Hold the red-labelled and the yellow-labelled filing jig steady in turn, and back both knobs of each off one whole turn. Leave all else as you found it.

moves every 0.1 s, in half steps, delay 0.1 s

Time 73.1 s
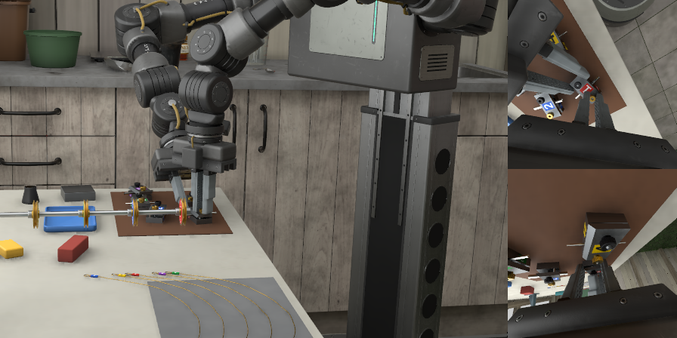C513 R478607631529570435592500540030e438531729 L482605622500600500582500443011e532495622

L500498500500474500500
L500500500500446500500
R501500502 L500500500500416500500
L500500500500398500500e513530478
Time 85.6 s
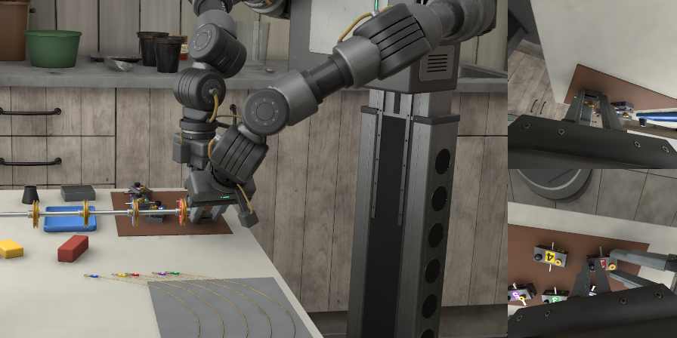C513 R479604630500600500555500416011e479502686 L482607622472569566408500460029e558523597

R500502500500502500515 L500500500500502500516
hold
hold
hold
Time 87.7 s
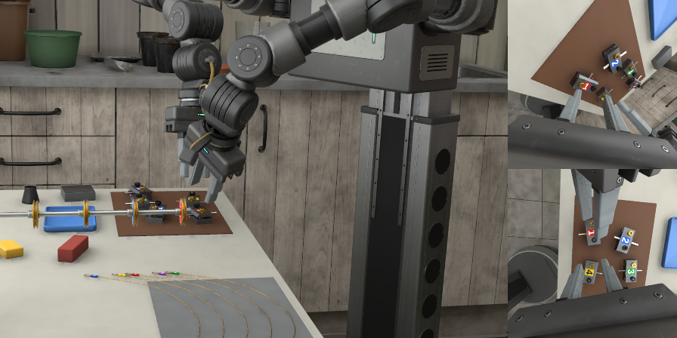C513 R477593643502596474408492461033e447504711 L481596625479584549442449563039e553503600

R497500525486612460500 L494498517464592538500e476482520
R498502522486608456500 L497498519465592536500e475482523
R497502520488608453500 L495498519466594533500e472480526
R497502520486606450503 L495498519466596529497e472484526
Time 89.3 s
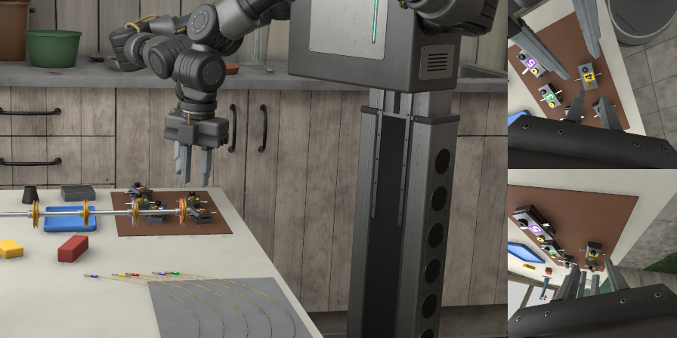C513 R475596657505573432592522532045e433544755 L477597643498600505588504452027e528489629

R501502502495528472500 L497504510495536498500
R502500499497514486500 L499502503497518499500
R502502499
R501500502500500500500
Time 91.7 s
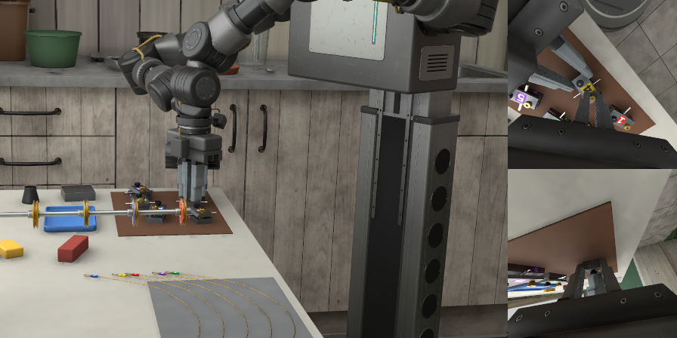C513 R475607654505569428600500507030e438556759 L476605645500600500571500430011e524493636

L500500500500416500500
L500500500500396500500e511538470
L500500500500386500500
L500500500500382500500
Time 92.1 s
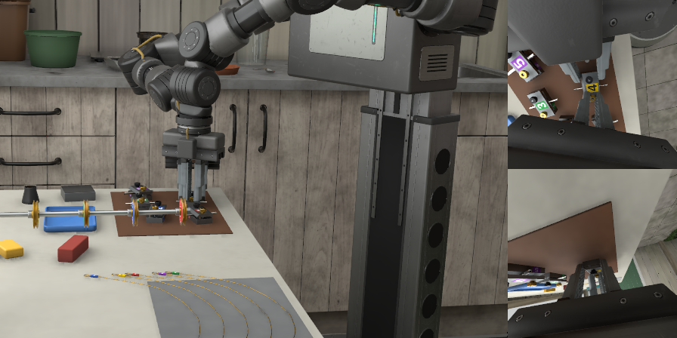C513 R475607654505570428600500507030e438556759 L476605645500600500598500480011e525499632

L502500499500382500500
L500500500501382502500
L500500500501382502500
L500500500500382500500
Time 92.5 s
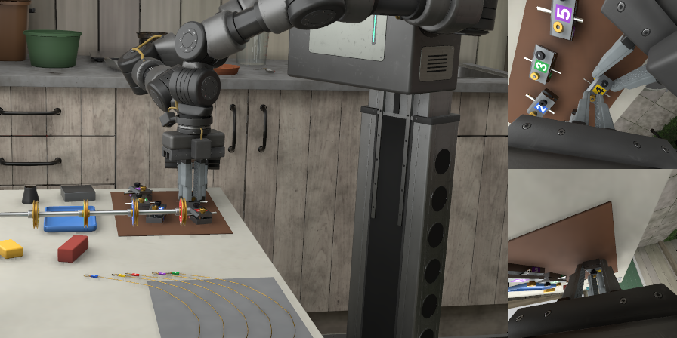C513 R475607654505570428600500507030e438556759 L476605645500600500583500555011e527506628

L500500500500382500500
L500500500500382500500
L501500502500382500500e503514497
L500500500500382500500e500506500
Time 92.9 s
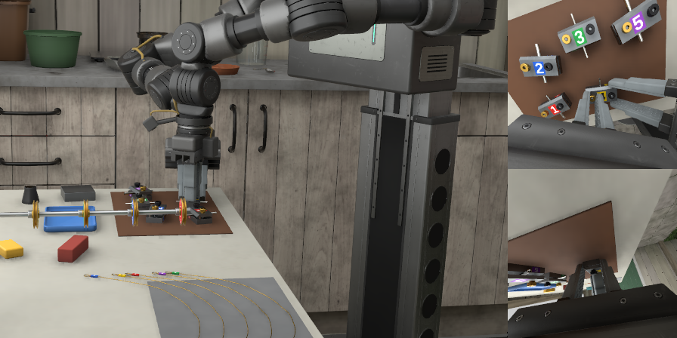C513 R475607654505570428600500507030e438556759 L476605645500600500520500598011e528512626

L501500502500382500500e500504500
L500500500500382500500e500504500
L502500499500382500500e502498499
L502500499500384500500e502498499
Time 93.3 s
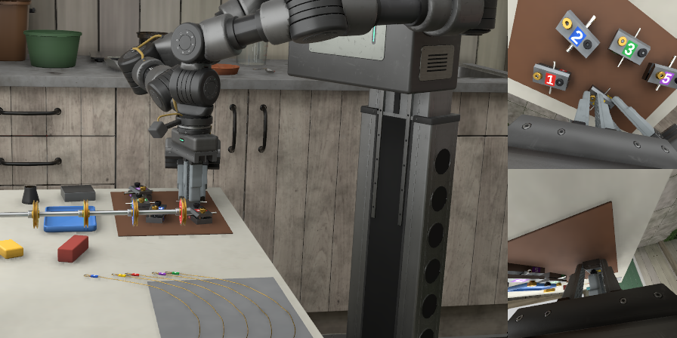C513 R475607654505570428600500507030e438556759 L476605645500600500444500583011e528513626

L502500499500384500500e502496499
L500500500500382500500e498502501
L500500500500382500500e498500501
L500500500500382500500e498500501
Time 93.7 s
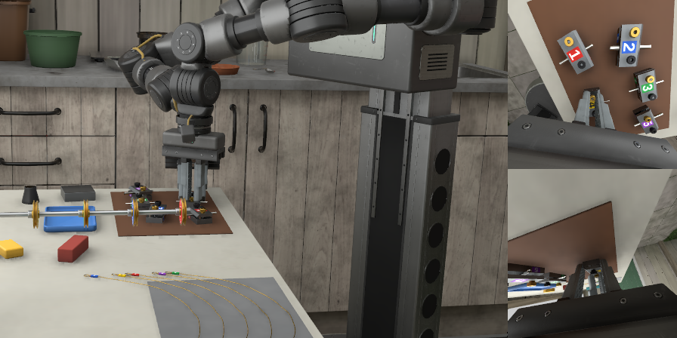C513 R475607654506569428600500508030e438555759 L476605645500600500402500520011e528512626

L500500500500382500500e502502499
L500500500500382500500e502502499
L500500500500382500500e498498501
L500500500500382500500e500500500
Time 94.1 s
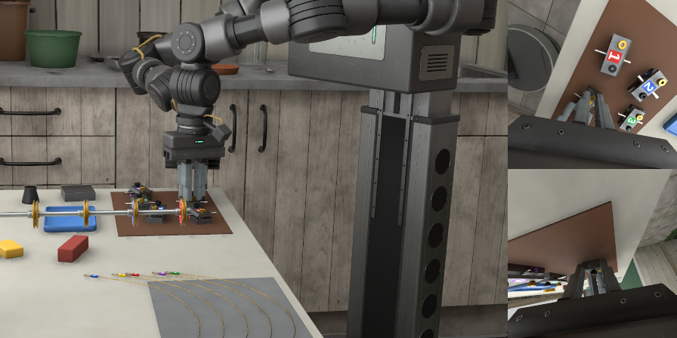C513 R475607654505569428600500507030e438556759 L476605645500600500417500445011e528513625

L500500500500380500500e500500500
L500500500500382500500e500500500
L500500500500382500500e498498501
L500500500500384500500e502502499
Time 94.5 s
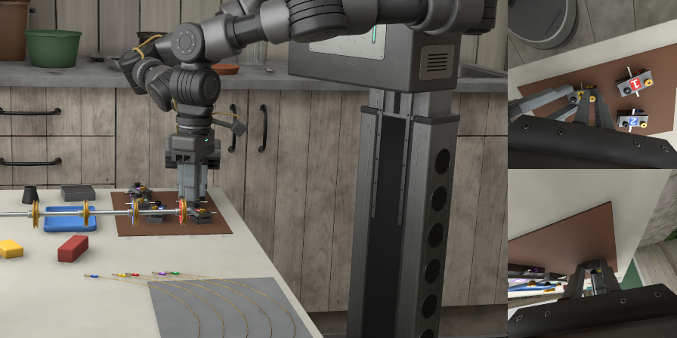C513 R475607654505569428600500507030e438556759 L476605645500600500480500402011e528512626

L500500500500380500500e502502499
L500500500500384500500
L500500500500398500500
L500502500500420500500
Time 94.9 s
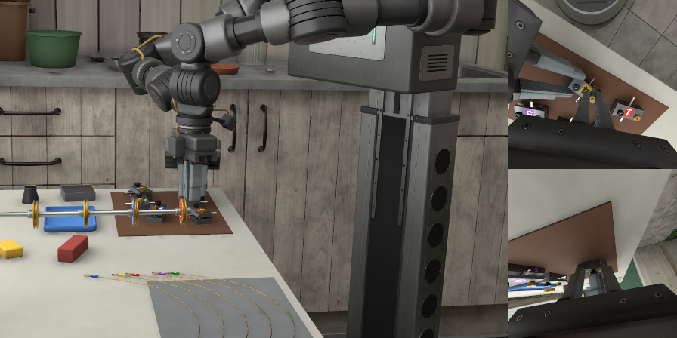C513 R475607654505569428600500507030e438556759 L476605645500600500554500416011e528513625

L500502500500452500500
hold
hold
hold
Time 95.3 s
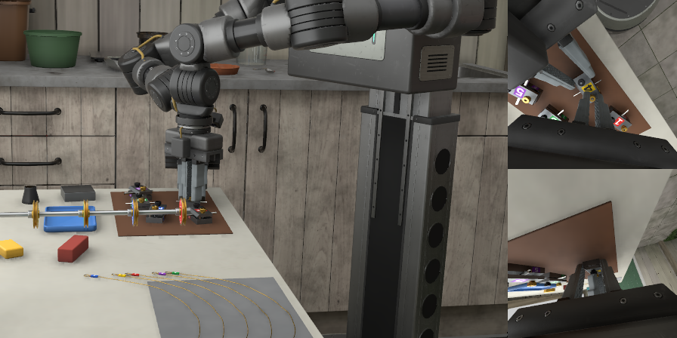C513 R475607654505570428600500507030e438556759 L476605645500600500576500435011e529516625

R502500499500500500516 L500502500500500500515
hold
hold
hold
R500490500 L501488502500502500500
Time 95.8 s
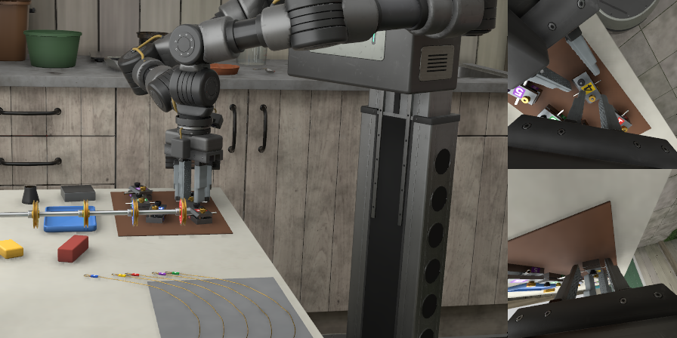C513 R475607654505570428600500507046e438556759 L476605645500600500576500435026e529516625

R500472500 L500472500500504500500
R498460501502500499500 L501460497505516502500
R500460500503502497500 L501458493512534502503e513464480
R501470502510508494497 L503468490519558505505e520466470
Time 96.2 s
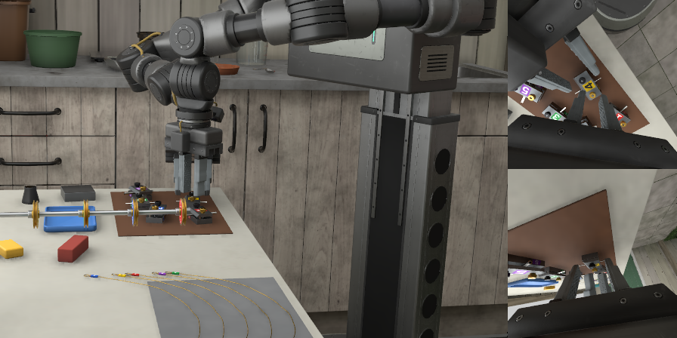C513 R475603654505570428600500507046e437553758 L476601645500600501573501432026e529514624

R501480504521516487500 L501480487528582510500
R498488505531526481495 L501492487533598517503
R498496505538534476500 L501498487536608524500
R500498504544540476496e506438403 L502500488535610533503
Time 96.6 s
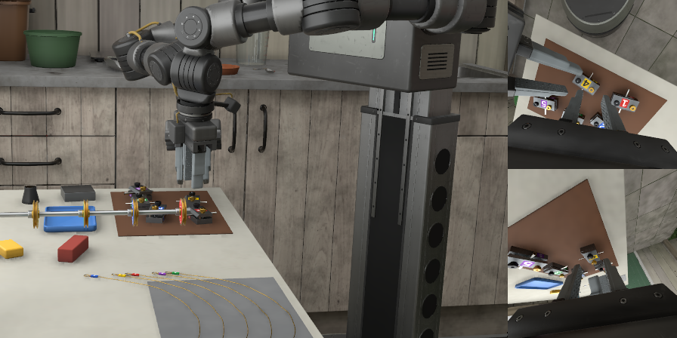C513 R475599655505577436600492498040e435546750 L476597643498598518533517407034e534509618

R500500504547544479500e511422394 L501502491535608540500
R501500502548546481497e519408391 L500504494535606549504
R500504500548548485500e525398397 L500506494532602554500
R501506497547550488496e537400399 L501508497533600560503
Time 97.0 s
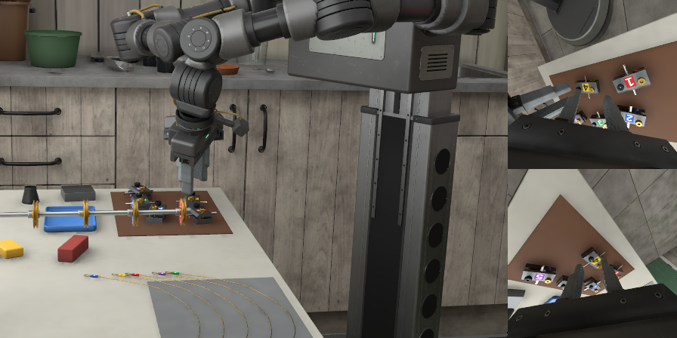C513 R475598656503591459593482467033e437532732 L476597641497590542459537417041e538510613

R501504493546550492500e550404400 L501508502533596566500
R499504492541546494500e558430408 L501508502531584565500
R501504491536540498500e559448422 L501508502525568561500
R501506493525530498500e547466445 L501506502519548546500
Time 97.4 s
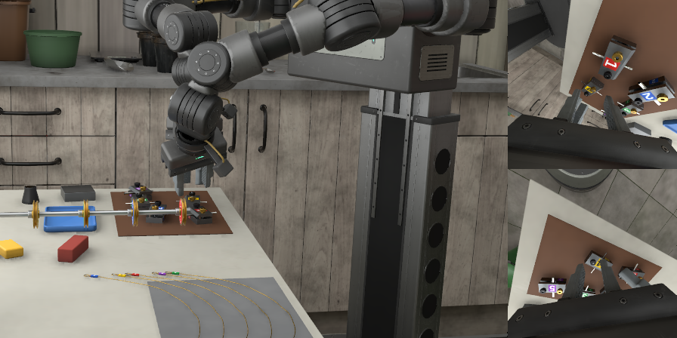C513 R475600654501599487575491435029e445515713 L476599641495577564408521468044e539514612

R500504496515518500500 L501506504512528530500
R499498498507508501497 L498500501506514515500
hold
hold
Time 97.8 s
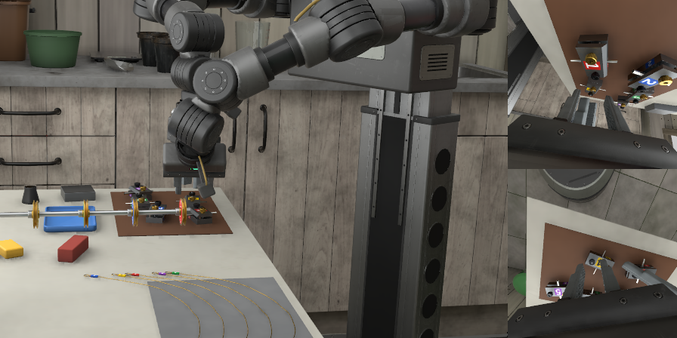C513 R475600653500600500565500424029e452511705 L476600641495569572400500492044e540517611

hold
hold
R500500500
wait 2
R500510500 L500514506
R500520500 L501528513
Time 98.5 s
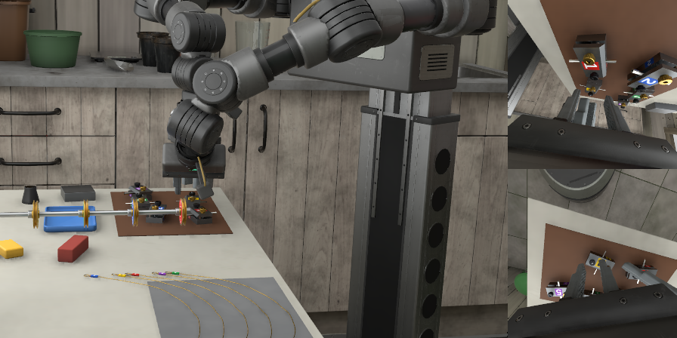C513 R475600654500600500565500424026e452511705 L476600641495569572400500493044e540518611

R500524500 L500536515
R497520499 L499532513
R500514500 L497522510
R500510500 L499514507
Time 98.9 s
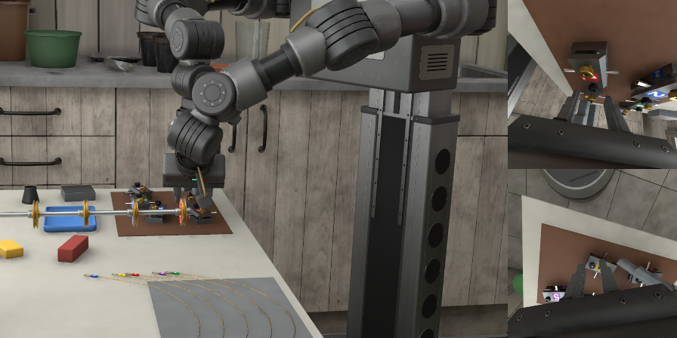C513 R475604653500600500565500424026e453513705 L476605643495569572400500493044e539522613

L499506503
hold
hold
R500500500500500500474 L500498500500500500460
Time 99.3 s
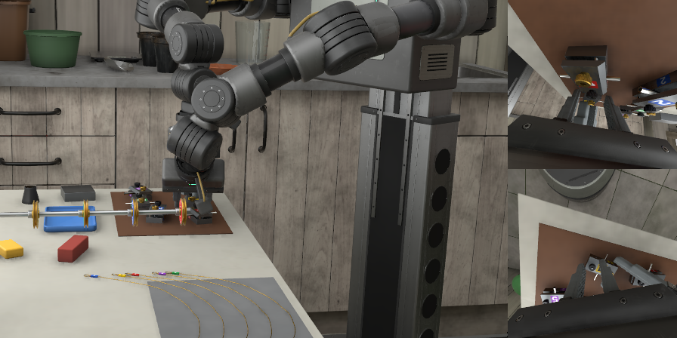C513 R475605653500600500565500424026e453514705 L476607644495569572400500493044e538523614

L500498500500500500460
L500500500500500500460
L500500500500500500467
R501498502500496500500
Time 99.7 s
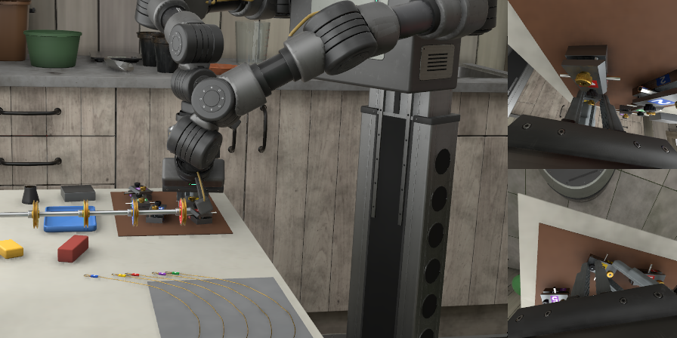C513 R475605653500600500565500424011e453514705 L476607644495569572400500493030e538523614

R501498502500474500500
R500498500500446500500
R502498499500416500500
R502498499500396500500
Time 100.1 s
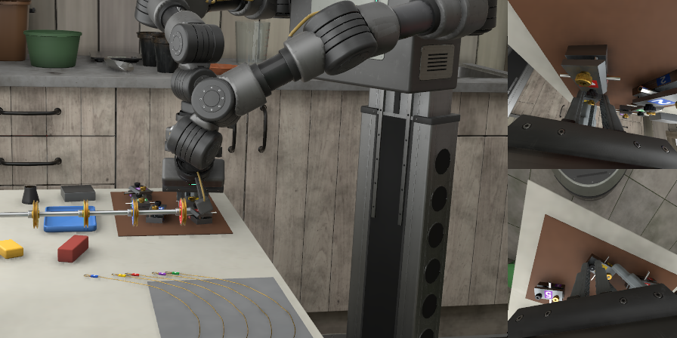C513 R475605653500600500580500440011e453514705 L476607644495569572400500493029e538523614

R502498499500384500500e505472491
R500498500500382500500
R500500500500382500500e511468491
R500500500500382500500
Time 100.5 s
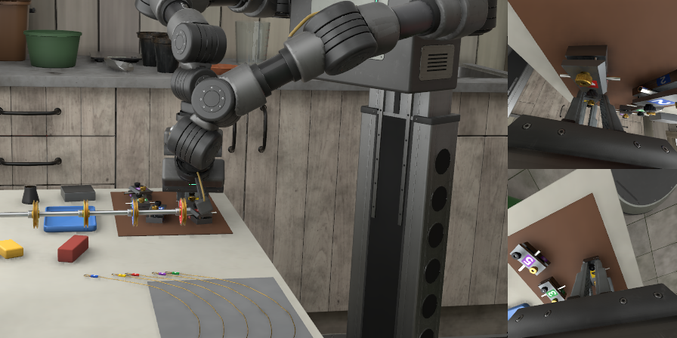C513 R475605653500600500599500513011e454509704 L476607644495569572400500493029e538523614

R500500500500384500500
R500500500500382500500e513468490
R500500500500384500500
R500500500500382500500
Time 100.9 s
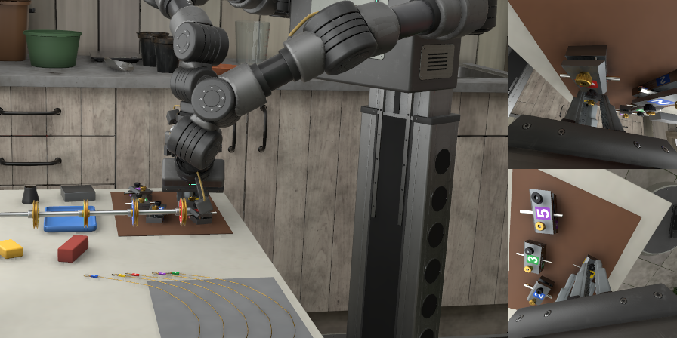C513 R475605653500600500561500579011e456503702 L476607644495569572400500493029e538523614

R500500500500384500500e509484494
R500500500500382500500
R500500500500382500500e502494499
R500500500500382500500e498504501
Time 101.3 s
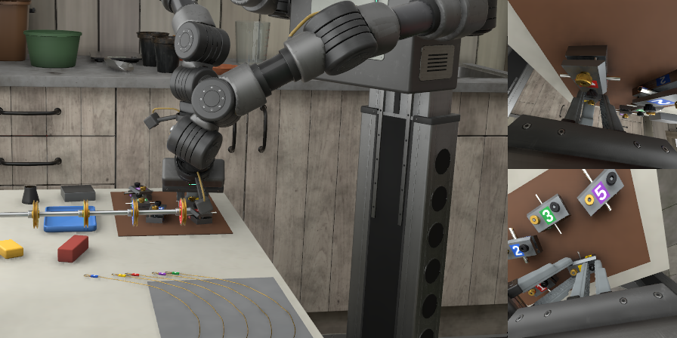C513 R475605653500600500488500599011e458499701 L476607644495569572400500493029e538523614

R500500500500382500500
R500500500500382500500e500500500
R500500500500382500500e500500500
R500500500500384500500e498504501
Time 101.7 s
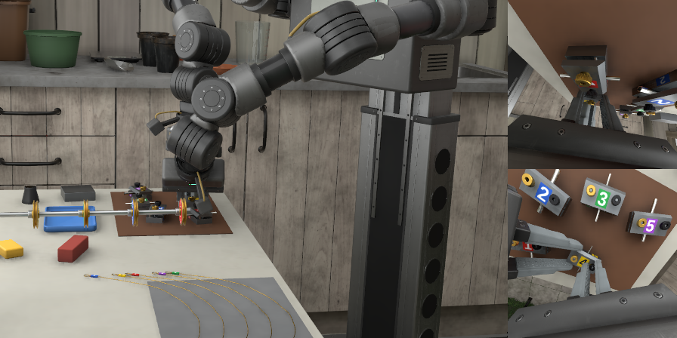C513 R475605654500600500421500561011e458499700 L476607644495569572400500493029e538523614

R500500500500382500500e500500500
R500500500500382500500e500500500
R500500500499382498500e500502500
R500500500499382498500e500500500
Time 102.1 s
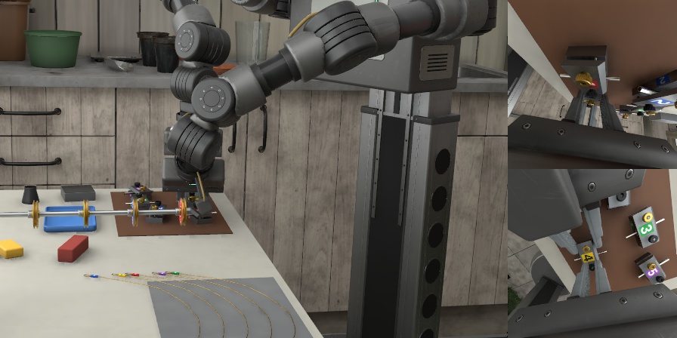C513 R475605654500600500401500488011e458499700 L476607644495569572400500493029e538523614

R500500500500382500500e500500500
R500500500500380500500e500500500
R502500499500382500500e500498500
R502500499499380498500e500500500
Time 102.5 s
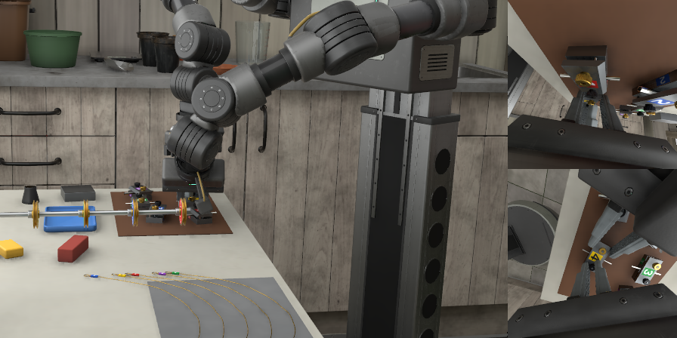C513 R475605653500600500438500421011e458499700 L476607644495569572400500493029e538523614

R502500499500382500500
R502500499500382500500
R502500499500382500500
R500500500500386500500
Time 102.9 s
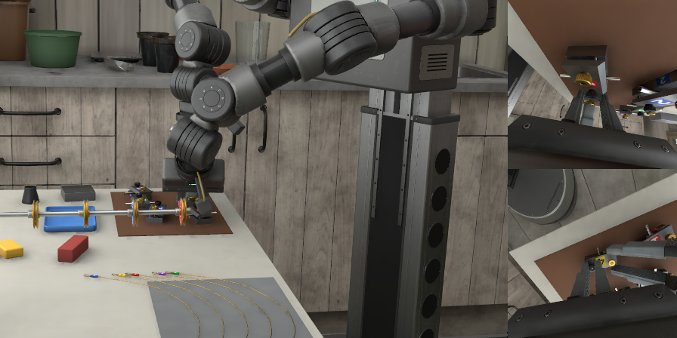C513 R475605653500600500513500401011e459497700 L476607644495569572400500493029e538523614

R502500499500398500500
R502500499500420500500e545456478
R501500502500452500500e547458477
hold
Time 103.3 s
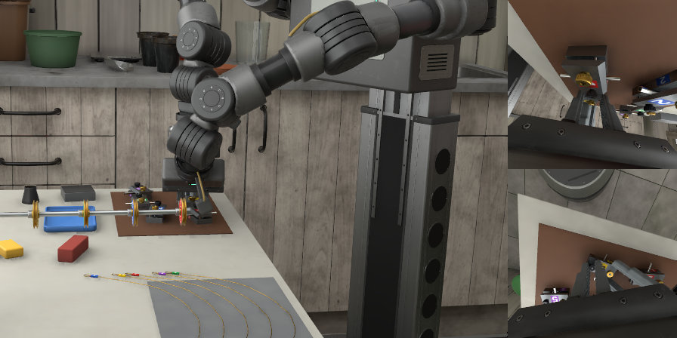C513 R475605653500600500568500427011e464491697 L476607644495569572400500493029e538523614

hold
hold
R500500500500500500515 L500500500498498501516
R500500500
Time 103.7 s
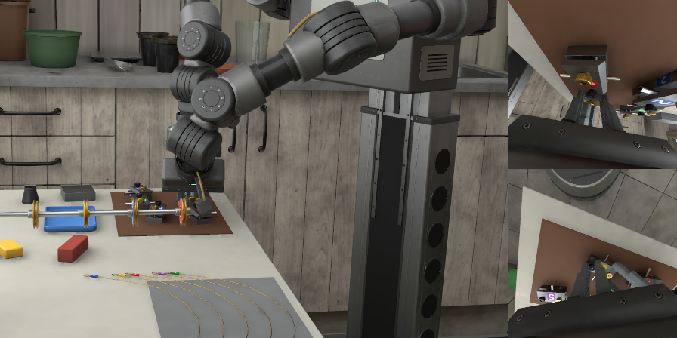C513 R475605653500600500571500430011e468488695 L476607645495569572400500493029e538523614

hold
hold
R498496501500500500503 L498498501
R497476503500502500500 L498482501
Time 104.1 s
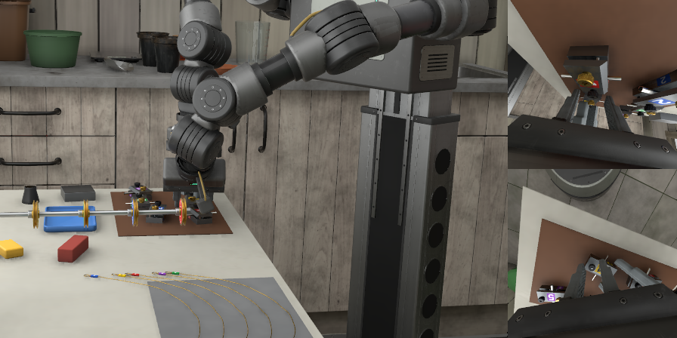C513 R475605653500600500571500430029e468488695 L476607644494570572400500492045e539523613

R495452509500504500520 L502462499500500500507
R484420526500514500500 L511440489496500500500
R475402545500524500531 L524426479488500498521
R471402551500530500500e459426568 L540408466475500497500e542386459
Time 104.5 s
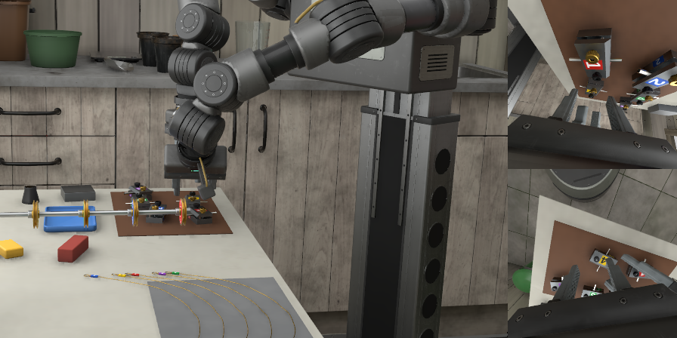C513 R473595656500600500567500426056e467481699 L477599643494571570400500492059e540518611

R473420545502532499517e453452566 L554402463466500496513e548366463
R482450529502526499500e465476547 L546424471469500497500
R489474515502516499500 L530456484480500497500
R495492504500508500500 L513486495490502497500
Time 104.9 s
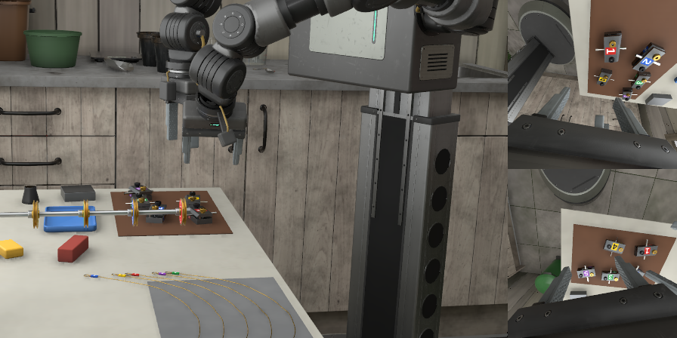C513 R469581664500600500552500415080e459470710 L485583637495583556400499492079e549496604

L503496497
R500500500500500500500
hold
hold
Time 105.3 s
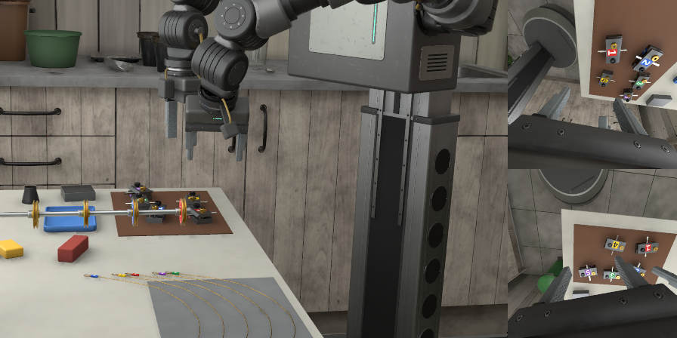C513 R468580664500600500551500414080e458469712 L486582637496584553400500493079e550493604

hold
hold
hold
hold
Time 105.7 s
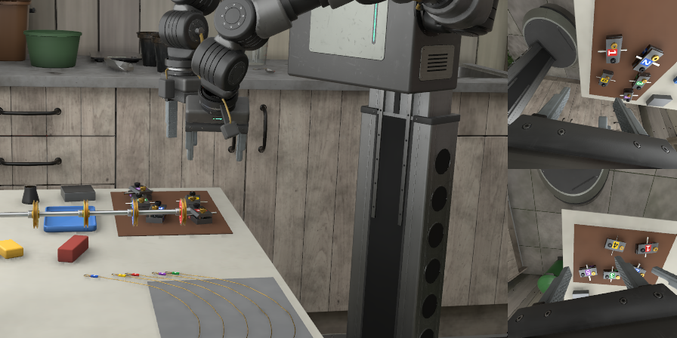C513 R468580664500600500551500414080e458469712 L486582637496584554400500493079e549493604

hold
hold
hold
hold
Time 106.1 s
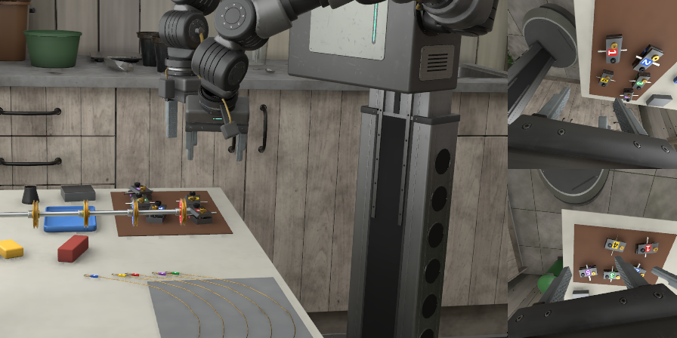C513 R468580664500600500551500414080e458469712 L486582637496584554400500493079e549493604

done
